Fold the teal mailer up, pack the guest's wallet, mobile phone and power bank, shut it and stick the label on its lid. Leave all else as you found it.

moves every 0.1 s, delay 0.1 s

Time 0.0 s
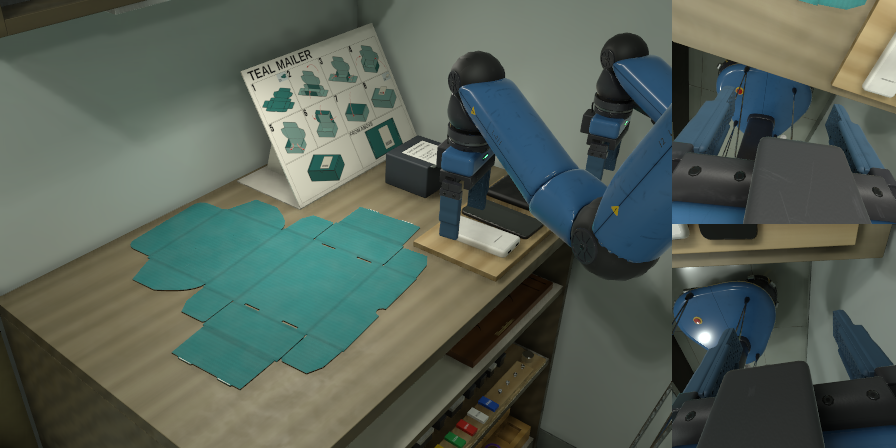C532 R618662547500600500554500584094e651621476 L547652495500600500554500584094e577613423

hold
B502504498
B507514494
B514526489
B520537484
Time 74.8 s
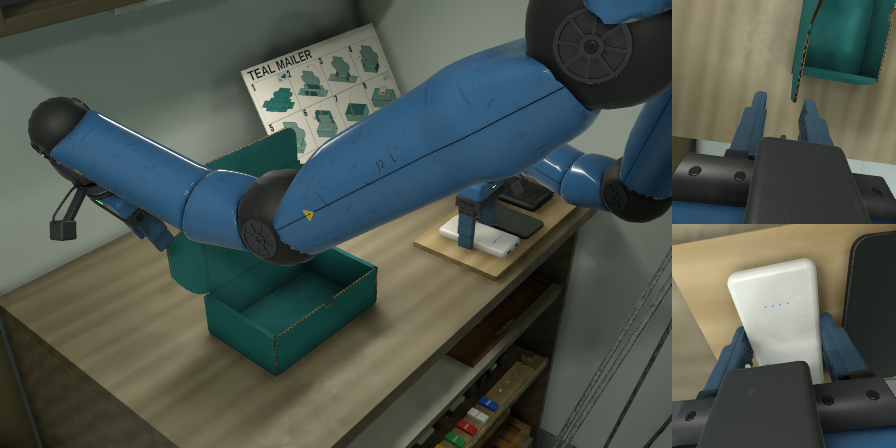C532 R564691543500600500562500578067e603626474 L433643471528589536574504433035e486597409

R498463498504495504500
R491457494505492505500
R483461490505489504500
R479473488503486502500
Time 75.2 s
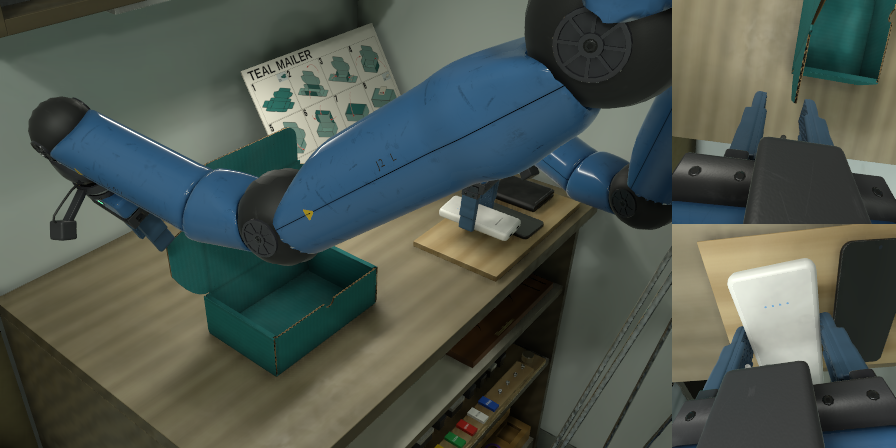C532 R562678542495600505556499583067e605627470 L433643471528589536574504433035e486597409

R477484488502483500500 L500500500
R473491487502482499500
R471495485502482499500
R470497483502481499500
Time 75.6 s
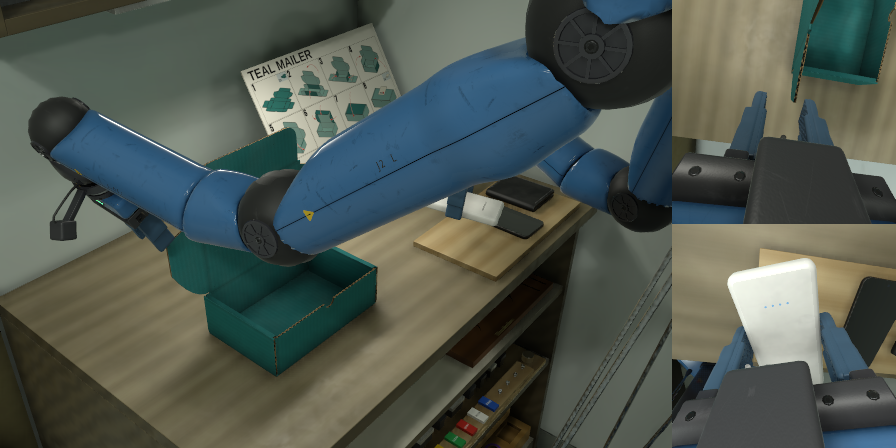C532 R551670536492599508535495594067e604627469 L433643471528589536574504433035e486597409

R469497482502481499500
R468497481501481499500
R468497482501481499500
R468498482502482500500
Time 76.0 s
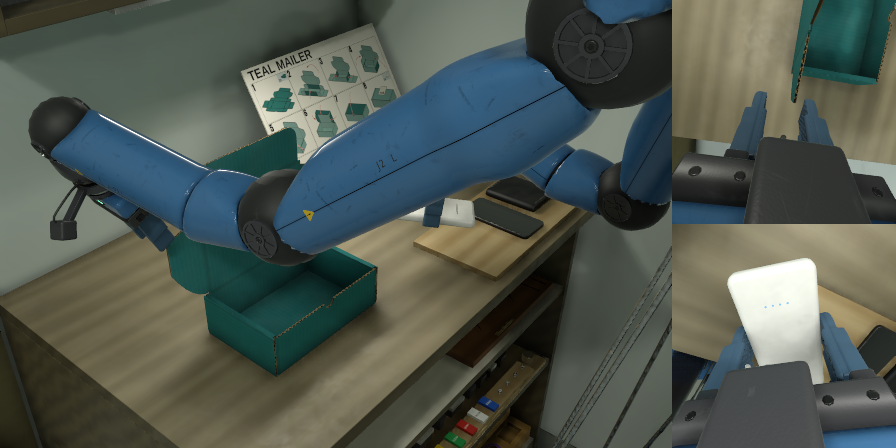C532 R538669529492599508506492600067e599626470 L433643471528589536574504433035e486597409

R468498483502482500500
R469497482502481499500
R469496482502481499500
R469497482502482499500
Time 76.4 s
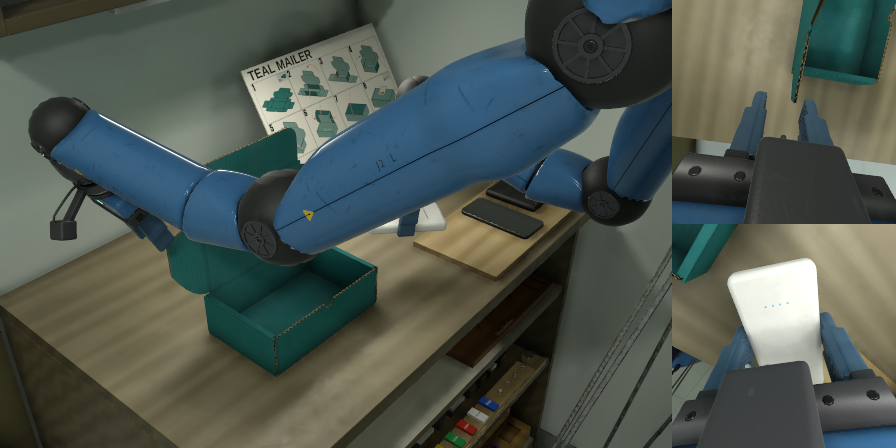C532 R523668521491599509478489597067e593625470 L433643471528589536574504433035e486597409

R470497482502482499500
R470498481502482499500
R469498480501482500500
R466498474500484499500
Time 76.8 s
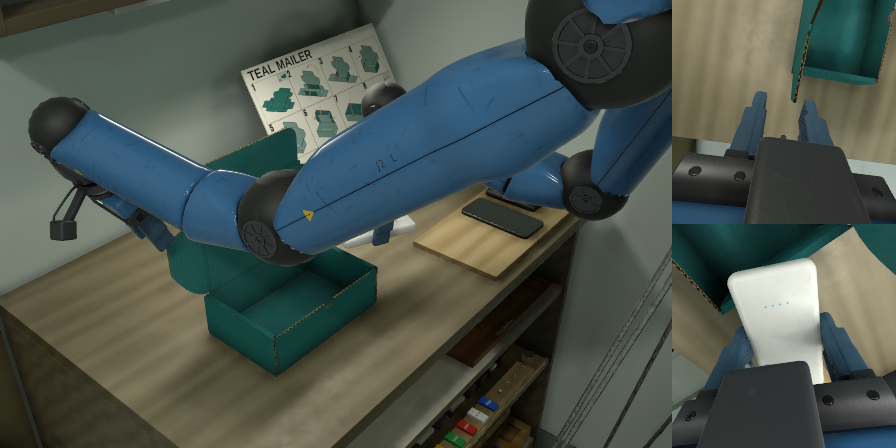C532 R510668513491599509451487586067e585622471 L433643471528589536574504433035e486597409

R462498469500487498500
R460499465499489497500
R462501464498490497500
R465508465498490497500
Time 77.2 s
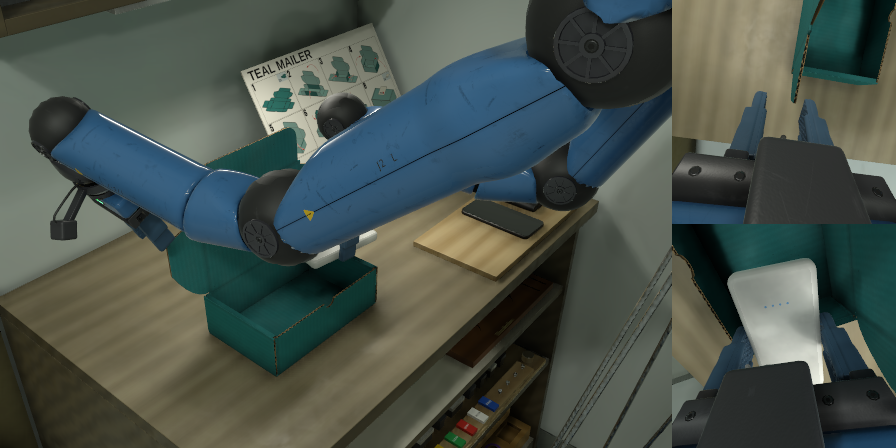C532 R493668500492599507433490574067e573617470 L433643471528589536574504433035e486597409

R469517469498491497500
R481532481498495497500
R493543493497499497500
R500541500497500498500
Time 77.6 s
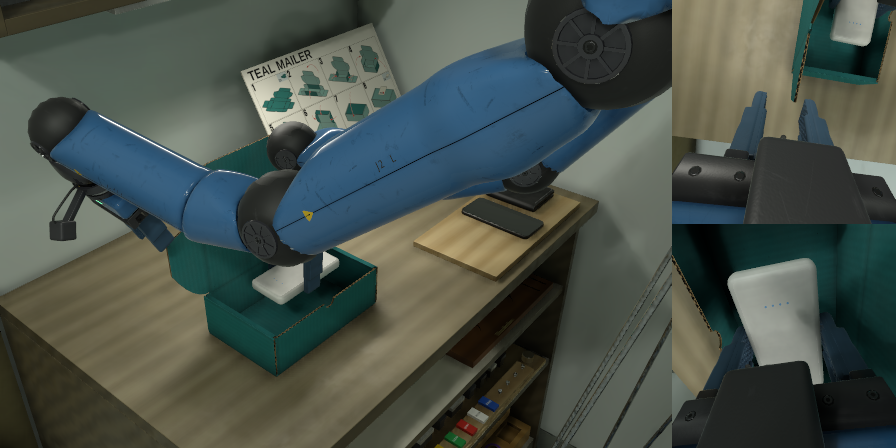C532 R480676487497600503424496565067e559609468 L433643471528589536574504433035e486597409

R501531502
R501521501499501499500
R501513500
R501506500
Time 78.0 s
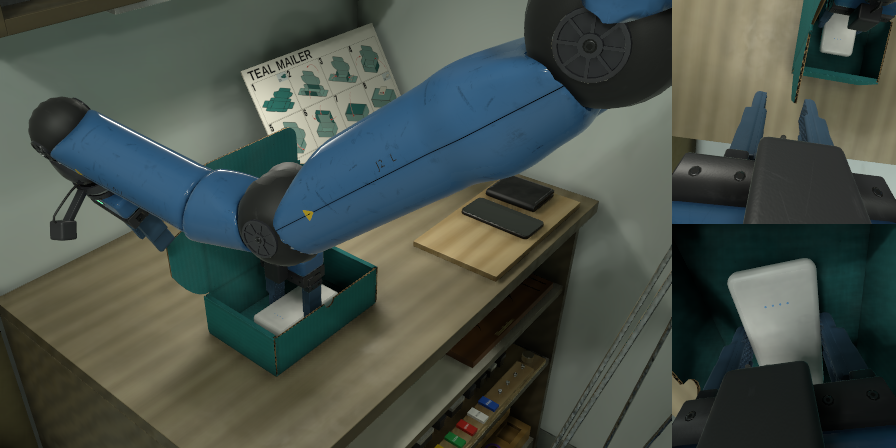C532 R480691487500600500424500565067e552603470 L433643471528589536574504433035e486597409

hold
hold
hold
hold
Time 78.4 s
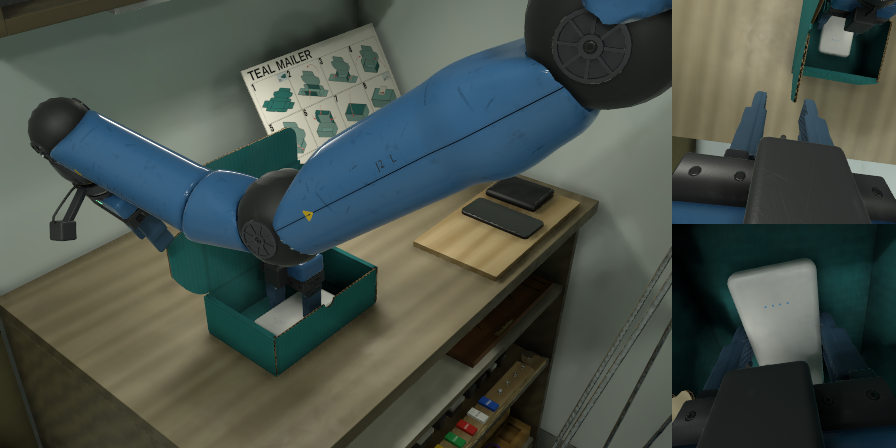C532 R480693487500600500425500566067e551601470 L433643471528589536574504433035e486597409

R500500500500500500514
hold
R500499500
hold
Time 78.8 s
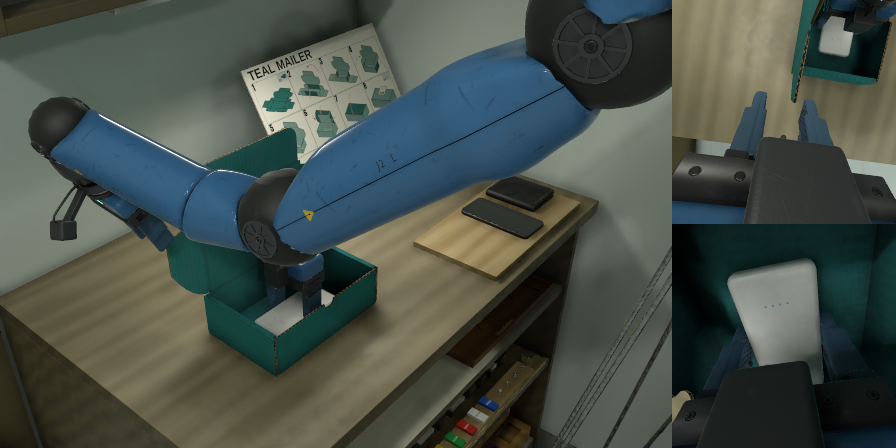C532 R480693487500600500425500566069e551601471 L433643471528589536574504433035e486597409

R500498500
R500485500501500501500
R500470500501500502500
R502462500502500502500
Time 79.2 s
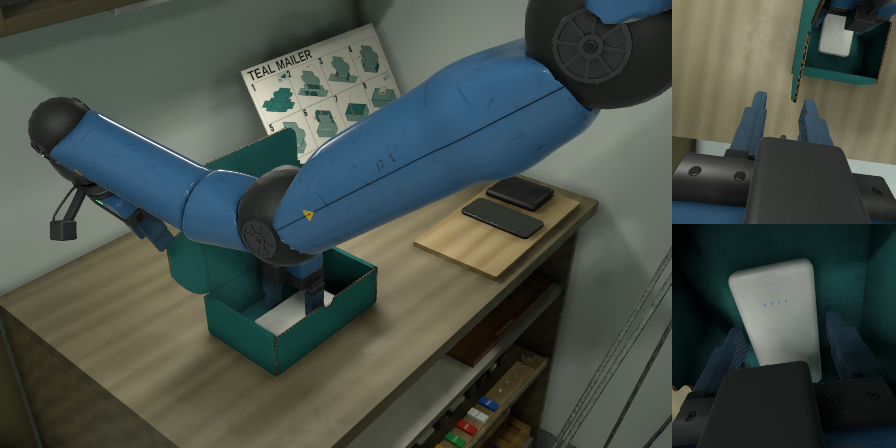C532 R480690487500600501425499566081e553603470 L433643471528589536574504433035e486597409

R503455502503500503500
R508455506502502503505
R517468515501508502500
R525483524500514501500
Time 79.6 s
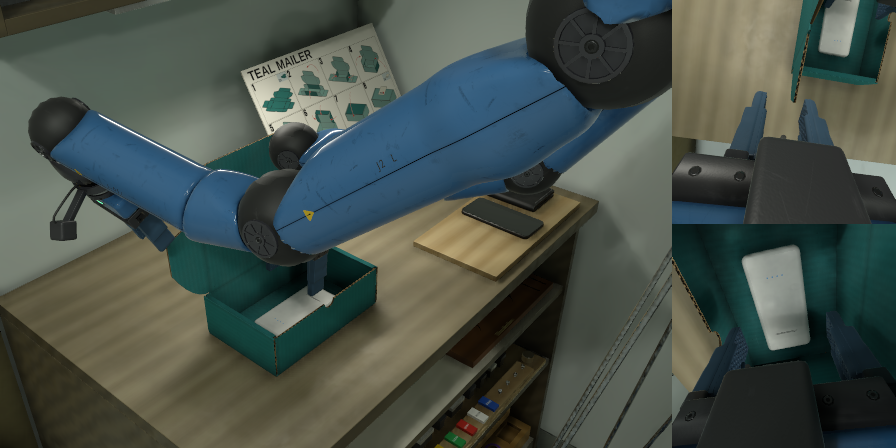C532 R481672489495600504426494566081e562611468 L433643471528589536574504433035e486597409

R531493531499517500500
R534498534499518500500
R536501533499518501500
R537501531499518501500
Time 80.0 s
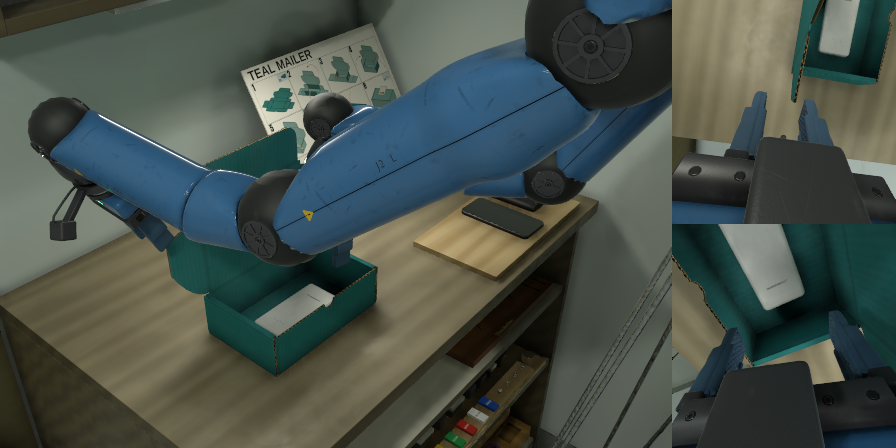C532 R494667501494600504444493582086e572617471 L433643471528589536574504433035e486597409

R537501530499518500500
R538502529500518500500
R540504528500518501500
R540504528499518501500
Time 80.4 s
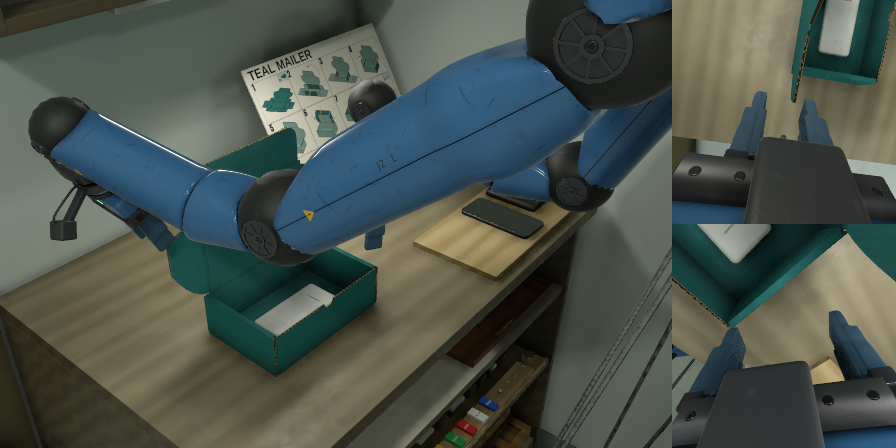C532 R511668514494600504469494595086e583621473 L433643471528589536574504433035e486597409

R540503527499518500500
R540504526499518500500
R540504526499517501500
R541504526500518501500
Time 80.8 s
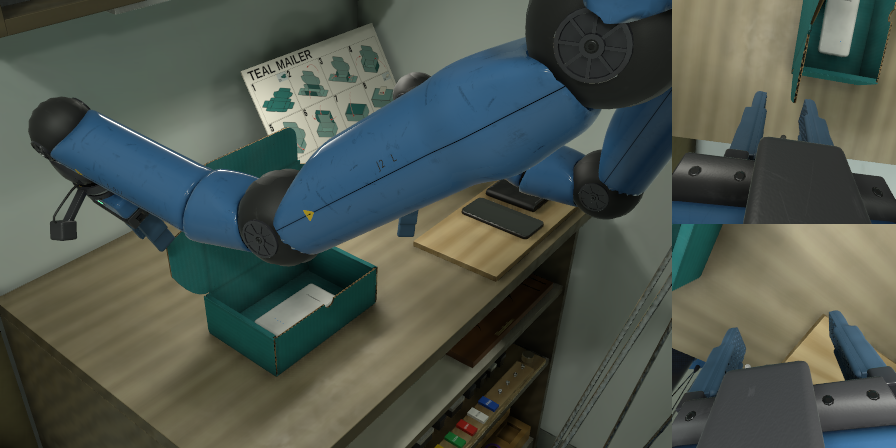C532 R528670526494600504496495600086e593624473 L433643471528589536574504433035e486597409

R540504526500518500500
R540504526499517500500
R540503526499518501500
R540504526499518501500
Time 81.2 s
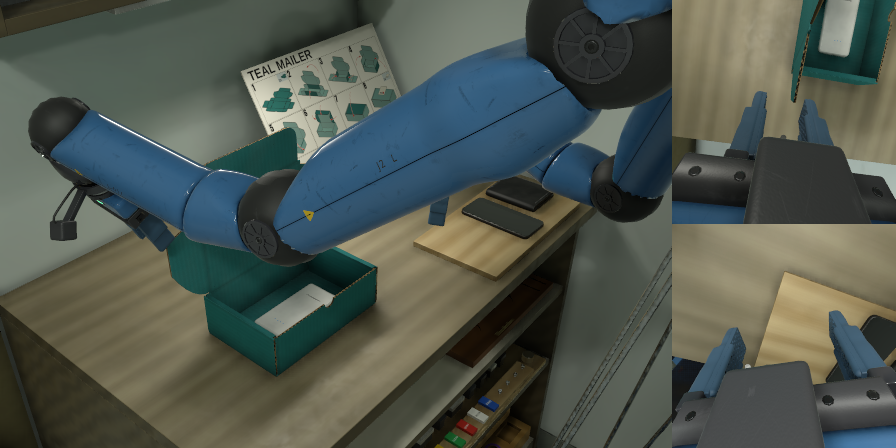C532 R546671538493600505523497597086e600625474 L433643471528589536574504433035e486597409

R540504526500518500500
R540503526500518500500
R540503526499518501500
R539503525499517501500
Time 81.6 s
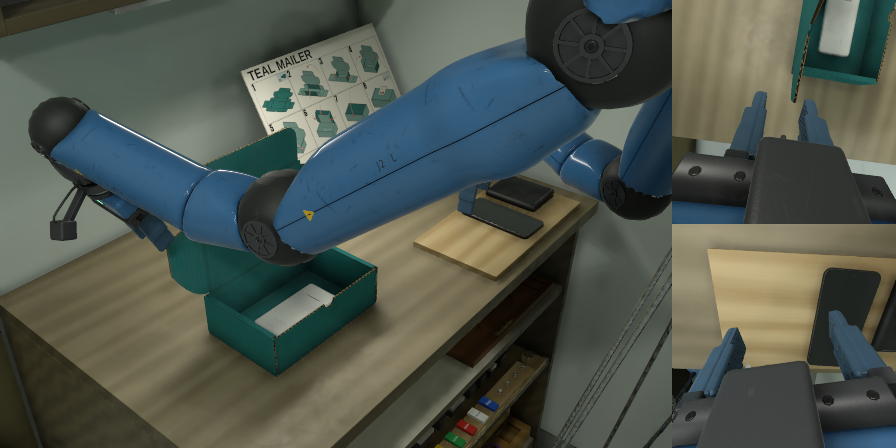C532 R564673550493600505549499587086e604626476 L433643471528589536574504433035e486597409

R534503521500514500500
R525503516500511500500
R513501509500506500500
hold
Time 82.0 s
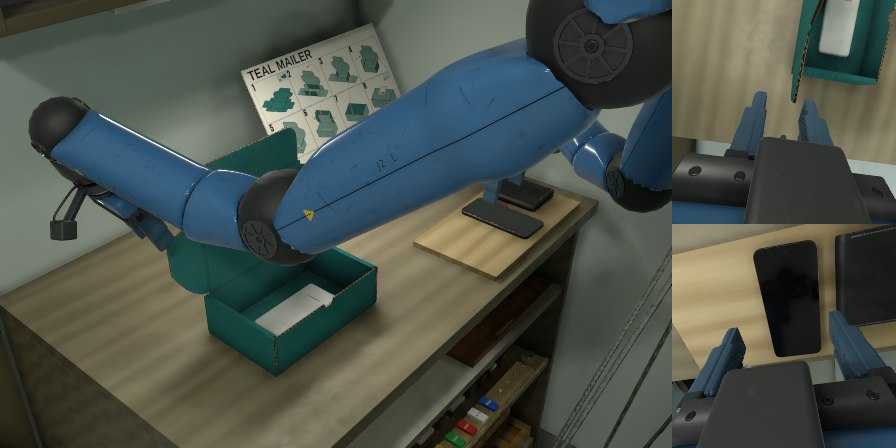C532 R579675559493600505567501574086e607625480 L434643471528589536574504433035e486597409

hold
hold
hold
R498514500497500496500
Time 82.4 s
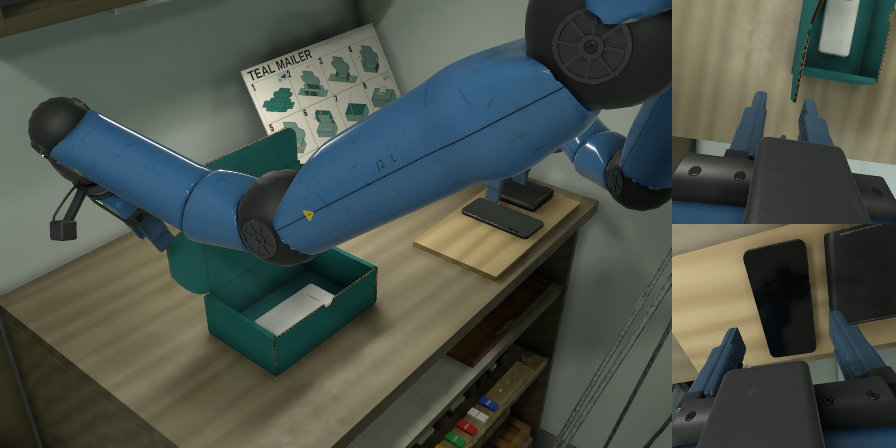C532 R580675559493600506568501573086e607625480 L433643471528589536574504433035e486597409

R497528501494500493500
R497530501496499495500
R499526501
R499520500500500500500
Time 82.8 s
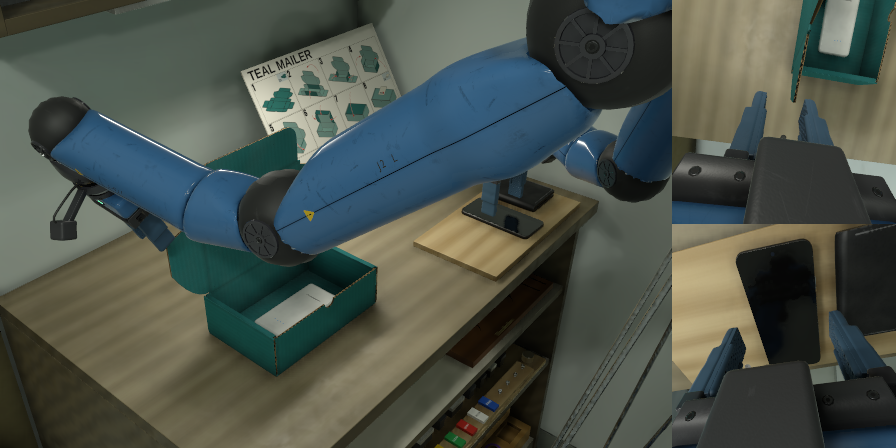C532 R579686560500600500567500574086e604623484 L433643471528589536574504433035e486597409

R500513499
R500506499
R501502499
hold
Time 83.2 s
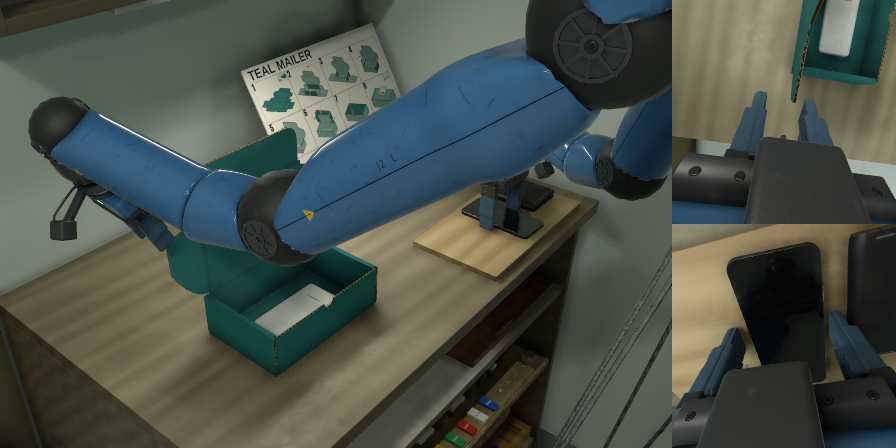C532 R579691560500600500568500574086e604623485 L433643471528589536574504433035e486597409

R500500500
R500500500500500500460
R500500500500500500460
R500499500500500500460
hold
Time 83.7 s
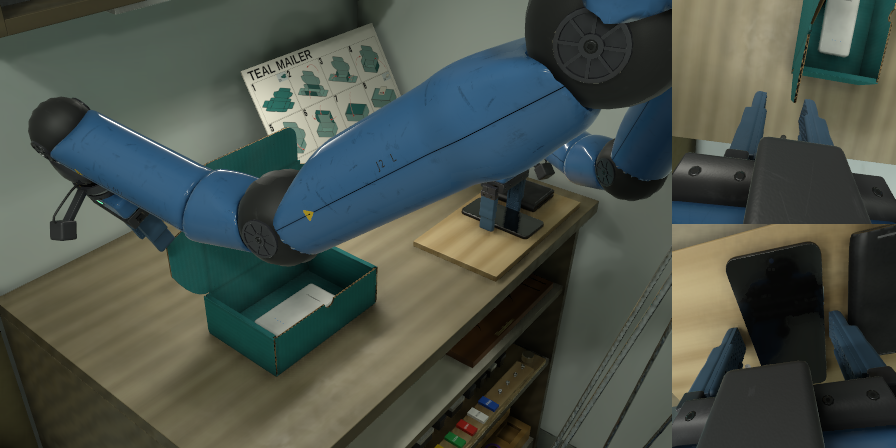C532 R579691560500600500568500574086e604623485 L433643471528589536574504433035e486597409

hold
R500500500500500500460
R500497500501500500490
R499481500502498502490
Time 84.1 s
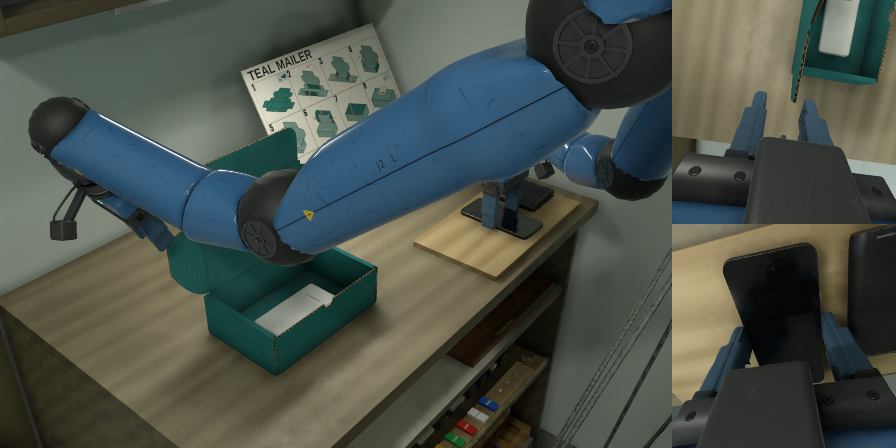C532 R579691560500600500568500574072e604623485 L433643471528589536574504433035e486597409

R497463499504495504490
R491456494505492505500
R484460487504489504500
R476471483503485502500
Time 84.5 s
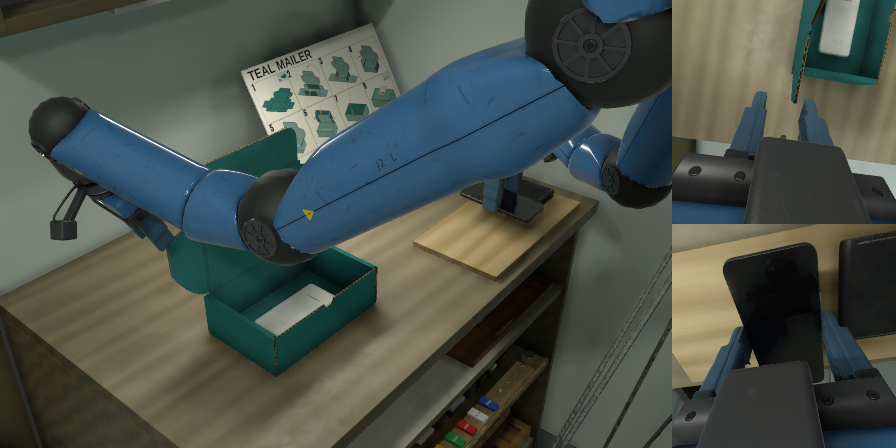C532 R577678559495600505562499578072e606625480 L433643471528589536574504433035e486597409

R471484480502483500500
R467493478502482499500
R464497476502481499500
R462498475502481499500
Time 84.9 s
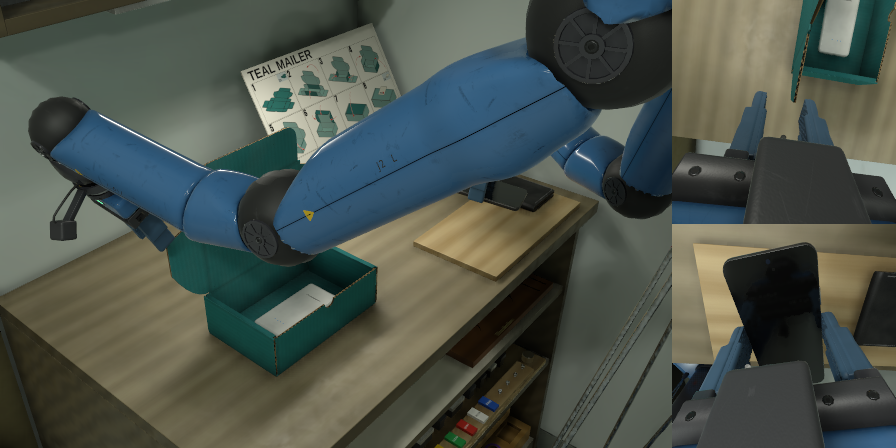C532 R564669550493599508541496591072e604626475 L433643471528589536574504433035e486597409

R462497474502482500500
R462497474501482500500
R462497474501481499500
R463498475502481499500
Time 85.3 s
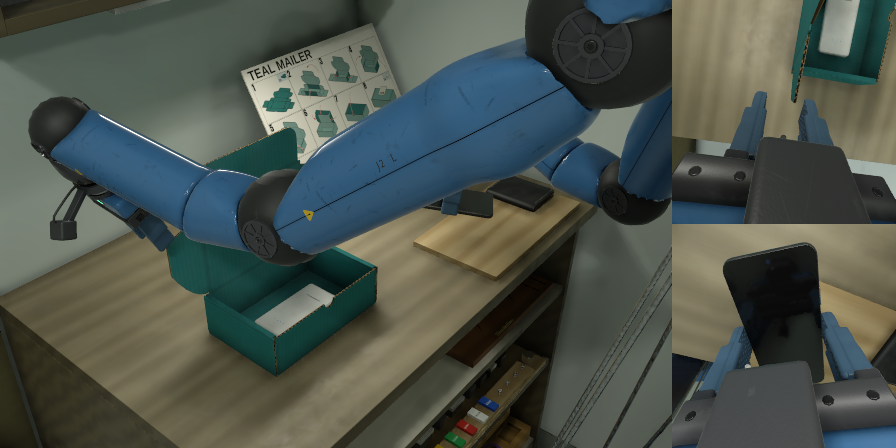C532 R547669539492599508514493599072e601626472 L433643471528589536574504433035e486597409

R463498475502482499500
R462497475502482499500
R462497475502481499500
R463497475501481500500
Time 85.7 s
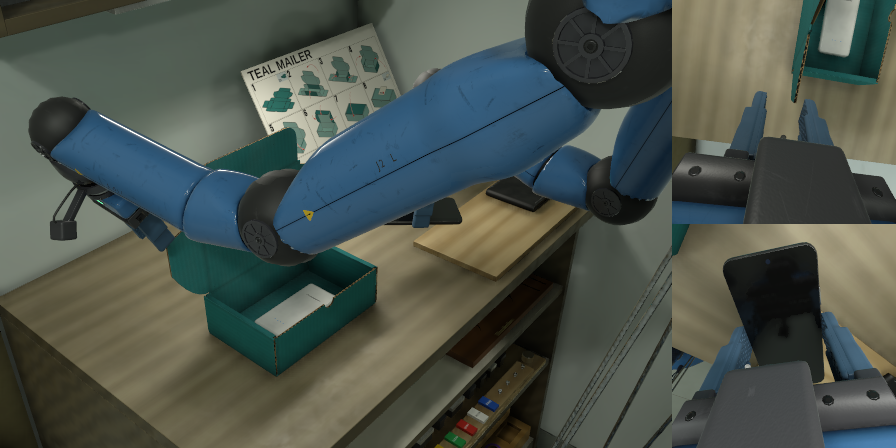C532 R531668528492599509485490598072e595625472 L433643471528589536574504433035e486597409

R463498474501481500500
R463498474502482499500
R464498473502482499500
R463498472501483499500
